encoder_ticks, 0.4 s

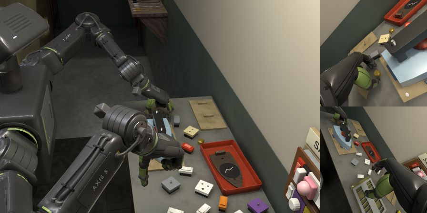R joints 129 78 -95 120 108 -78 11, 378 -275 212, 0 0 -100, 82 57 0, 68, tips 15 5 125, 24 88 126, 6 88 126, -10 40 66, -21 39 59. L joints 113 57 -119 125 58 -61 76, 461 208 25, 0 0 -100, -100 5 0, 37, tips 15 -22 124, 23 -74 125, 6 -74 125, -10 -40 66, -21 -39 59. Torso joints 270. Base. Camera 271 -856 782, 15 82 -55, 99 -16 3
3514,2939,971,3411,3273,1160,2175,68,15,5,125,24,88,126,6,88,126,-10,40,66,-21,39,59,3339,2694,689,3474,2703,1350,2915,37,15,-22,124,23,-74,125,6,-74,125,-10,-40,66,-21,-39,59,270,0,0,2048

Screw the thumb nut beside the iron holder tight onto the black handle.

3514,2940,970,3412,3272,1161,2175,68,15,5,125,24,88,126,6,89,126,-10,40,66,-21,39,59,3337,2688,669,3478,2682,1361,2936,32,15,-21,124,24,-72,125,6,-72,126,-10,-41,66,-21,-39,60,270,0,0,2048
